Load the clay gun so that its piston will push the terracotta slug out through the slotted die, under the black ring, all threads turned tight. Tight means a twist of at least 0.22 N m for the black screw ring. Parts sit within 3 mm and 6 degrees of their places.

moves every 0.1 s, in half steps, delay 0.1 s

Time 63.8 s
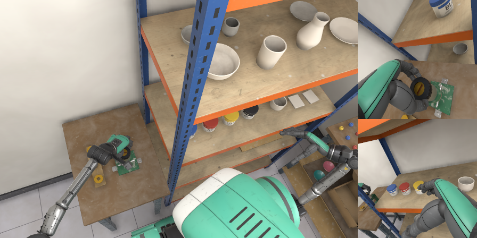C562 R624731344417555490481489597096t515488623i521606624m504606625r487607622l472604602e637778294 L464772353499600500435499424051t516487624i524422625m506421625r490458556l478458551e418714258

L500496500501596498500e509502560
L500496500499602497500
L500498500498610499500e524504593
L500498500498616499500
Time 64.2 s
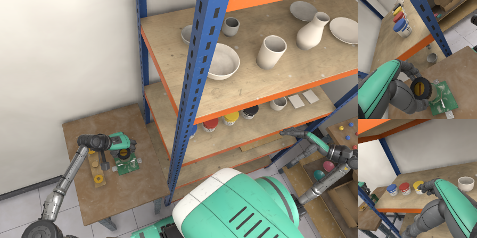C562 R624731344417555490481489598096t515488623i521606624m504606625r487607622l472604602e637778294 L463772352499600501403499475051t516487625i525422625m506421625r490458556l478458551e421715271

L500496500498618499500e542502605
L500496500498620499500
L502498501498620499500t499483498m501508499r500499500e555492591
L502498501498608499500t499492499i499504499m500504499
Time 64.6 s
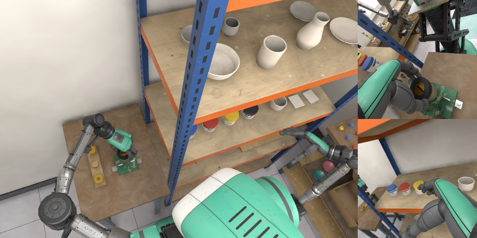C562 R624731344417555490481489598096t515488623i521606624m504606625r487607622l472604602e637778294 L463773352500600501423499563051t515487625i525422625m506421625r490458556l478458551e429715290

L502496501497592501500t501500500i500499500m499500500r500501500
L502496501497562501500t500501500m500499500r500501500
L502496501497530501500t500501500i500499500m500498500
L503498499t499502500i500498500m500498500
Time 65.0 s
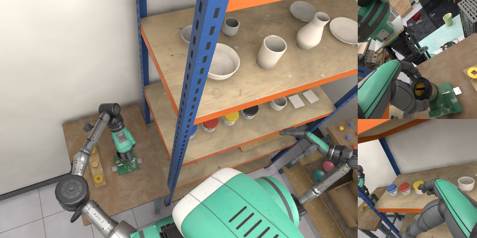C562 R624731344417555490481489598096t515488623i521606624m504606625r487607622l472604602e637778294 L463772353500600500458500591054t516489625i525420625m506419626r490458556l478458551e435715298

Lt499503500i500497500m500497500
Lt499506500i500493500m500494500r500502502l500501501
Lt499504500i499494500m501495500r500501506l501502505
Lt499502500r500500505l500501504
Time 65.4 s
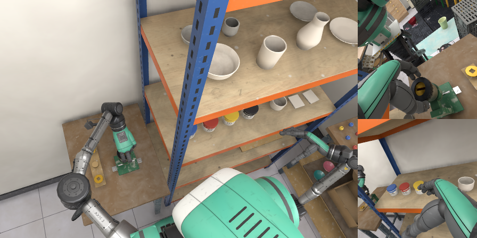C562 R624731344417555490481489598096t515488623i521606624m504606625r487607622l472604602e637778294 L463772352500600500459500591064t516493625i525415625m506414626r490459557l478459551e435715298

L500500500500494500500r500500503l501501506
L500500500500480500500r500500502
L498502499500456500500t500499500r500500502l501501504e483498480
L499500497500426500500r500500502l500500502
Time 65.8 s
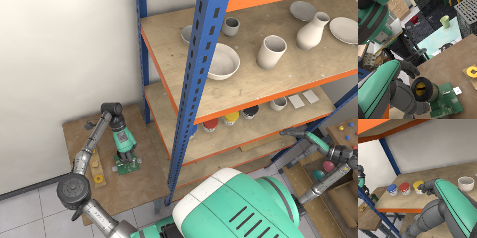C562 R624731344417555490481489598096t515488623i521606624m504606625r487607622l472604602e637778294 L463772353500600500446500584067t515494625i524413625m506413625r490459563l479461558e434715297

L501500498500404500500r500500502
L500498500500392500500r500500502e452498423
L500498500500390500500
L500496500501390498500
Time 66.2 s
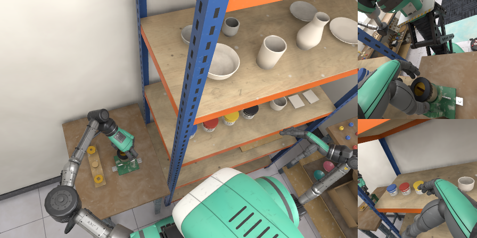C562 R624731344417555490481489597096t515488623i521606624m504606625r487607622l472604602e637778294 L463772353499600500404499527066t515494625i524413625m506413625r490459565l479461560e425715283

L502500501501390498500e463498404
L500500500502390501500
L500498500502394501500
L502498501503398499500
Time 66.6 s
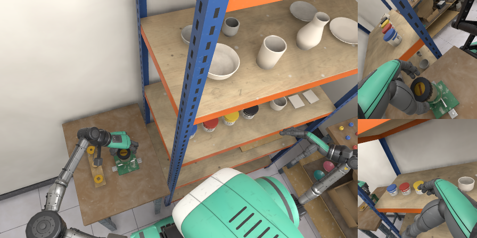C562 R624731344417555490481489597096t515488623i521606624m504606625r487607622l472604602e637778294 L463773353499600499408499461066t515494625i524413625m506413625r490459565l479461560e419714264

L501498503503404499500e492488442
L501498503501408498500
L501498503501412498500
L500500500500412500500
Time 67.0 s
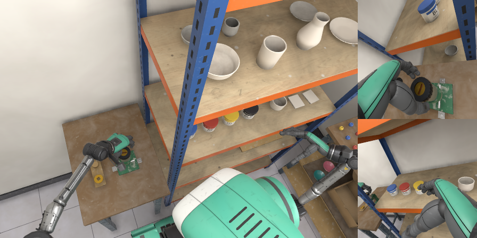C562 R624731344417555490481489597096t515488623i521606624m504606625r487607622l472604602e637778294 L464772353500600500453500412066t515494625i524413625m506413625r490459565l479461560e418712255

L500500500500410500500e501512507
L499500502500406500500
L499502502500400500500
L498498504499394502500
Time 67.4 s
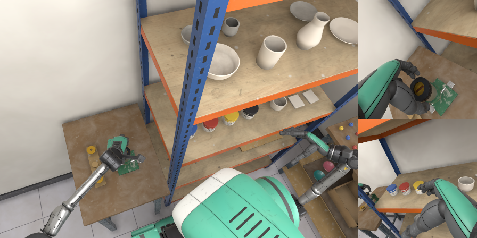C562 R624731344417555490481489598096t515488623i521606624m504606625r487607622l472604602e637778294 L464773353501600500515500401066t515494625i524413625m506413625r490459565l479461560e418713260

L499498502499390502500
L497500501499390502500t500498500i500503500m500503500
L498500499497392501500t500496500i500505500m500505500e538492601
L498500499497400501500t500496500i500505500m500505500
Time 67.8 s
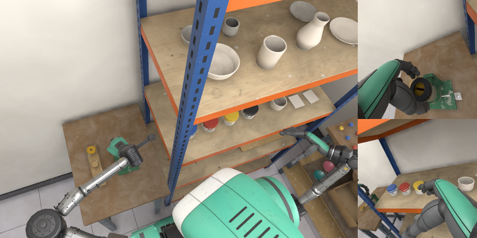C562 R624731344417555490481489598096t515488623i521606624m504606625r487607622l472604602e637778294 L463772353501600501579500439063t515493625i524414625m506414626r490459565l479461560e424712279

L500500500497416501500t500496500i500505500m500505500e539492573
L501500498497438501500t500496500i500505500m500505500e534484553
L501498498497466501500t500496500i500505500m500505500
Lt500501500i500501500m500501500
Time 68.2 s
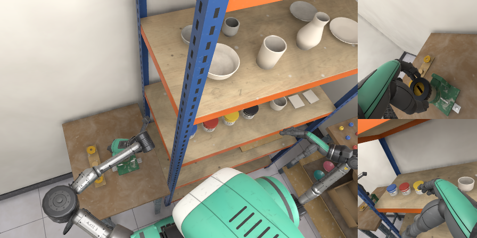C562 R624731344417555490481489598096t515488623i521606624m504606625r487607622l472604602e637778294 L463772353500600501599500489054t515489625i524421625m507420626r490459565l479461560e430710290

Lt501494500i500503500m500504499l500500499
L501500498500504500500t501487499i499506499m500507498r500500497l501500497
L501500498500520500500t501482498i499508499m499509498
L500500500500542500500i499508499r500500497l501499497
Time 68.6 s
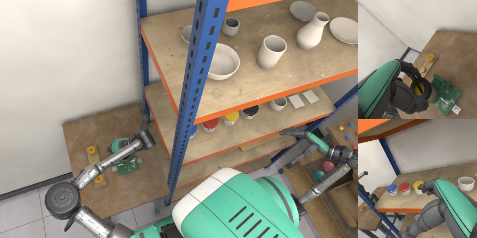C562 R624731344417555490481489598096t515488623i521606624m504606625r487607622l472604602e637778294 L463772353500600500599500487052t515488625i524421625m507420625r490459564l479461558e429710289

L500500500500574500500t500482498i499510499m500510498r500500497l501500498
L500500500500600500500l500500498
L501498498500614500500r500500497l500500498
L501498498500618500500t500482497l500500498
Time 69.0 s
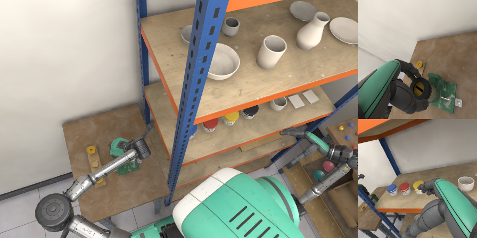C562 R624731344417555490481489597096t515488623i521606624m504606625r487607622l472604602e637778294 L463772353500600499570500429051t515488625i524422625m506421625r490460560l479460554e422711274

L501500498502616501500r500499497l500499498e474512398
L499500497503612499500
L499498497501604498500
L498498499501596498500r500499498l500499498
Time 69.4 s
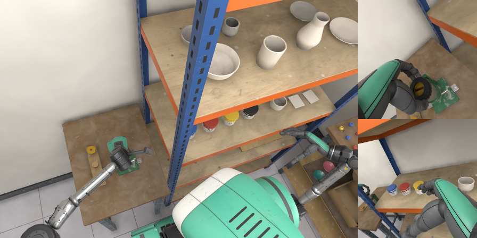C562 R624731344417555490481489597096t515488623i521606624m504606625r487607622l472604602e637778294 L464773353499600500507500400051t515487624i524422625m506421625r490459558l479459552e418714257

L498498499501592498500
L498498499501590498500
L498498499501590498500e502500525
L498498499501594498500
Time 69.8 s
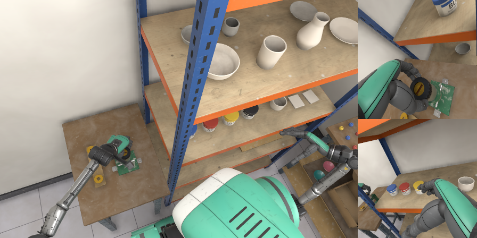C562 R624731344417555490481489598096t515488623i521606624m504606625r487607622l472604602e637778294 L464773353499600500439499421051t515487624i524422626m506421625r490458556l478458551e418715257

L499498502501600498500e509498560
L499498502499606497500
L500496500498612499500
L500498500498616499500e532504603
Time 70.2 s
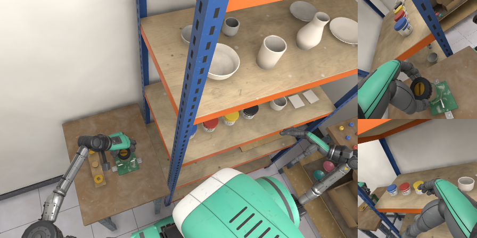C562 R624731344417555490481489597096t515488623i521606624m504606625r487607622l472604602e637778294 L463773352499600500404499473051t516487624i524422626m506421625r490458556l478458551e420716271

L500498500500618500500
L500496500500618500500
L500496500498618499500e553496590
L501496503497610501500t499491499i500505499m500505499
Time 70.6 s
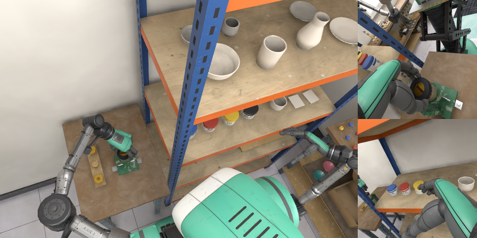C562 R624731344417555490481489598096t515488623i521606624m504606625r487607622l472604602e637778294 L463773352500600501415499553051t516487624i524422626m506421625r490458556l478458551e429716290

L502496501497594501500t501500500i500499500m500501500
L502496501497566501500t500501500m500499500
L502496501499534502500t499501500i500498500m500498500
Lt499501500i500498500m500498500
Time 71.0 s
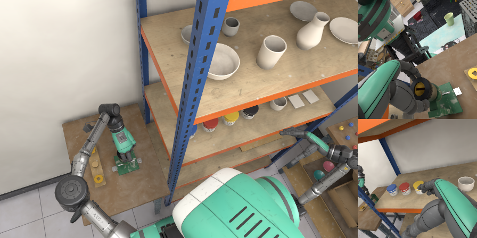C562 R624731344417555490481489598096t515488623i521606624m504606625r487607622l472604602e637778294 L463772352500600500458500591055t517490624i524420626m506420626r490458556l478458551e435716298

Lt499502500i500498500m500497500
Lt499505500i500493500m500494500r500500503l500501503
Lt499504500i500494500r500501504
Lt499502500r500502507l501502506
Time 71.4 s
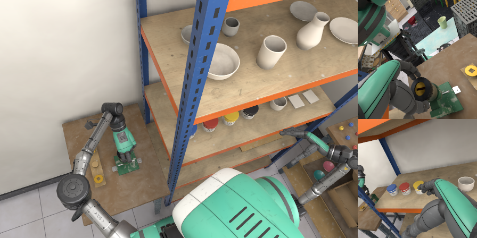C562 R624731344417555490481489598096t515488623i521606624m504606625r487607622l472604602e637778294 L463772352500600501460499591063t516493624i524415626m507415626r490458558l478459552e435715298

L500500500498496499500r500501505l500501504
L500502500498484499500r500500504l500500503e496496494
L501502498500466500500r500500502l500500502
L501500498502436501500r500500502
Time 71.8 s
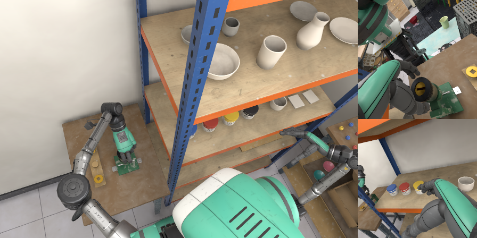C562 R624731344417555490481489598096t515488623i521606624m504606625r487607622l472604602e637778294 L463773352499600500449500586066t515494624i524413626m507413626r490460564l478460558e434715297

L500500500501408498500e459504443
L500500500501394498500r500500501l501500501
L500498500500390500500
L500496500500390500500e456498410
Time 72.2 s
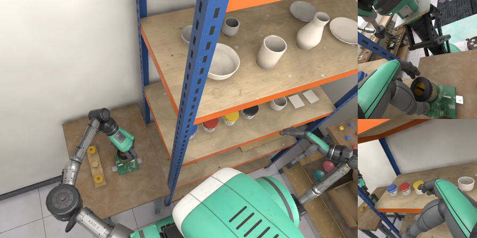C562 R624731344417555490481489598096t515488623i521606624m504606625r487607622l472604602e637778294 L463773353499600500409499542066t515494624i524413626m506413626r490460565l479461559e426716284

L500498500501390498500
L502498501501390498500
L502500501501392498500e477492412
L500498500503396499500
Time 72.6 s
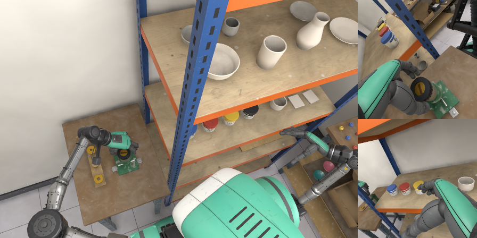C562 R624731344417555490481489597096t515488623i521606624m504606625r487607622l472604602e637778294 L464773353499600499406499466066t515494624i524413626m506413626r491460566l479461559e419715266

L500498500503402499500
L502500501500406500500
L501500503500410500500
L501498503500412500500e498486488
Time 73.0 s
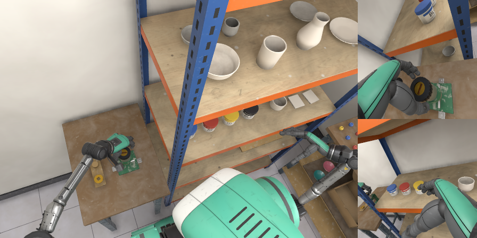C562 R624731344417555490481489597096t515488623i521606624m504606625r487607622l472604602e637778294 L464773353499600499449499414066t515494624i524413626m506413626r491460566l479461559e418714256

L499498502502412501500
L499500502502408501500e502506520
L499500502500402500500
L499500502500394500500
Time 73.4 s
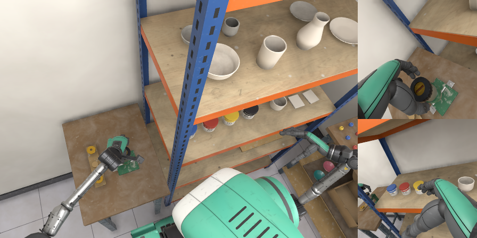C562 R624731344417555490481489598096t515488623i521606624m504606625r487607622l472604602e638779294 L464773353500600500510500400066t515494624i524413626m506413626r491460566l479461559e418713259

L498498504500390500500e523482594
L499500502500390500500t500498500i500501500m500502500
L499498502499392502500t500495500i500505500m500505500
L501500498497396501500e542494596
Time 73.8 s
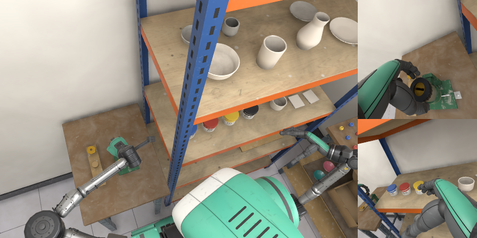C562 R624731344417555490481489598096t515488623i521606624m504606625r487607622l472604602e637778294 L463773353500600501581500442062t515492624i524414626m506415626r491460566l479461559e423711278

L501502498497412501500t500495500i500505500m500505500
L499500497497432501500t500496500i500505500m500505500e531498554
L499502497496458498500t500496500i500505500m500506500
L500498500498482499500t500501500i500505500m500501500
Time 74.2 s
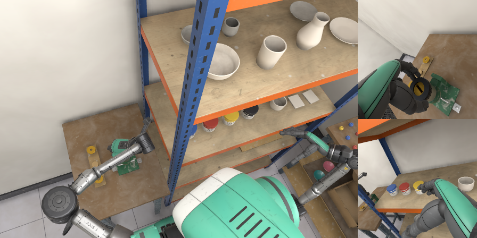C562 R624731344417555490481489598096t515488623i521606624m504606625r487607622l472604602e637778294 L463773353500600501599500486054t515489624i524420626m507420626r491460566l479461559e429711290

Lt501498500i500501500m500502499
Lt501487499i499505499m500507498r500500499l500500499e502490501
L503500499500514500500t502477497i499510499m499512497r500500497l500500497e499480493
L502500501500534500500t502473495i499513498m499514497
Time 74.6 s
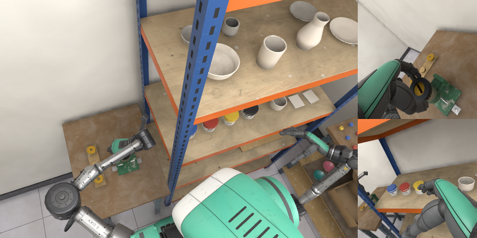C562 R624731344417555490481489597096t515488623i521606624m504606625r487607622l472604602e637778294 L463773353500600500599500489051t515488624i524422625m507420625r491460565l479461558e430709290

L500500500500564500500r500500497l500500498
L500500500500590500500t501474495i499514498m500516496r500500497l501500498
L500498500500604500500l501499498
L500498500500608500500r499500497l500499498
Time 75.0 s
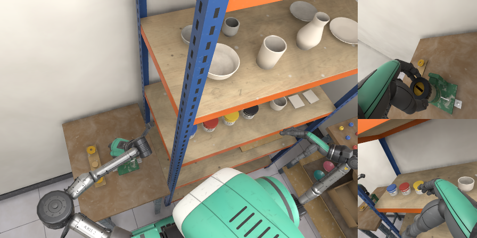C562 R624731344417555490481489597096t515488623i521606624m504606625r487607622l472604602e637778294 L463773353500600500582500443050t515487624i524423625m506421625r491460561l479460555e423709277

L501500498500610500500
L501500498502610501500m500514497r500499497l500500498e477516406
L501498498503604499500
L498498499501596498500t501472494r500499498l500499498
